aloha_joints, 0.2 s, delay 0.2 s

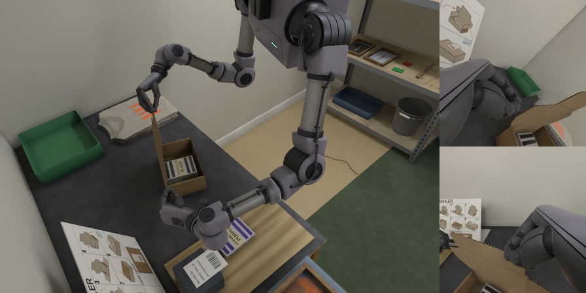R joints 1 -1 125 37 -77 13, 479 -120 301, 6 66 -75, 98 11 18, 0, tips 15 39 124, 20 47 125, 5 50 126, -11 48 122, -28 48 110. L joints 9 21 74 106 -64 -10, 502 190 189, -10 -98 -17, -99 10 -3, 0, tips 14 -42 124, 21 -51 126, 5 -50 125, -11 -51 122, -39 -101 104. Torso joints 613. Base. Camera 503 819 978, -20 -68 -70, -94 33 -6
[0.159, 0.374, 1.299, 1.855, -1.109, -0.175, 0.00, 0.014, -0.042, 0.124, 0.021, -0.051, 0.126, 0.005, -0.050, 0.125, -0.011, -0.051, 0.122, -0.039, -0.101, 0.104, 0.021, -0.011, 2.180, 0.648, -1.345, 0.219, 0.00, 0.015, 0.039, 0.124, 0.020, 0.047, 0.125, 0.005, 0.050, 0.126, -0.011, 0.048, 0.122, -0.028, 0.048, 0.110, 0.613, 0.000, 0.000, 0.000]

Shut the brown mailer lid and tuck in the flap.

[0.192, 0.338, 1.214, 1.903, -1.071, -0.149, 0.00, 0.015, -0.044, 0.123, 0.021, -0.049, 0.125, 0.005, -0.050, 0.124, -0.012, -0.052, 0.122, -0.038, -0.093, 0.107, -0.201, -0.003, 2.217, 0.763, -1.037, -0.070, 0.00, 0.016, 0.054, 0.120, 0.020, 0.040, 0.122, 0.005, 0.045, 0.124, -0.011, 0.045, 0.121, -0.028, 0.048, 0.110, 0.612, 0.000, 0.000, 0.000]
